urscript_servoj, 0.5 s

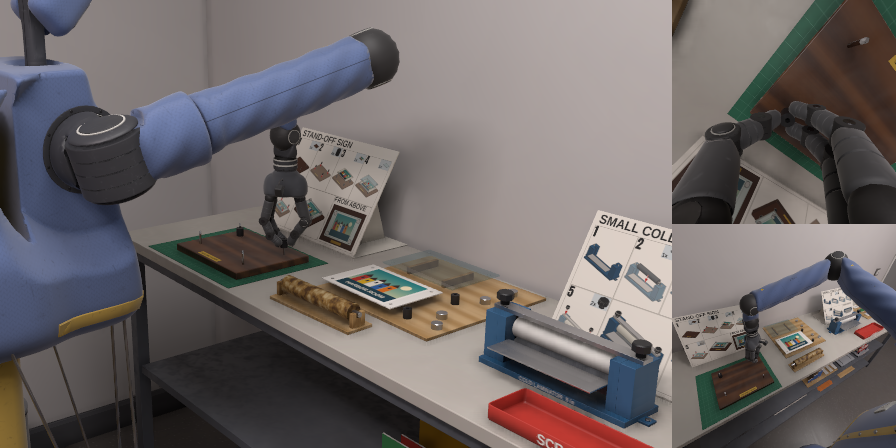R joints 106 11 -111 100 -70 13 53, 718 84 67, 0 0 -100, -57 82 0, 7, tips 0 -14 177, 15 16 178, -15 14 178. Torso joints 693. Camera -678 -1639 766, 64 71 -29, 74 -67 1
servoj([1.8580, 0.1963, -1.9398, 1.7476, -1.2168, 0.2186, 0.9289])
rq_move(244)
set_thumb([0.000, -0.014, 0.177])
set_index([0.015, 0.016, 0.178])
set_middle([-0.015, 0.014, 0.178])
set_torso([0.693])

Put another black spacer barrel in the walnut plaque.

servoj([1.8423, 0.1949, -1.9461, 1.7453, -1.2102, 0.2027, 0.9278])
rq_move(255)
set_thumb([0.000, -0.008, 0.175])
set_index([0.015, 0.010, 0.176])
set_middle([-0.015, 0.009, 0.177])
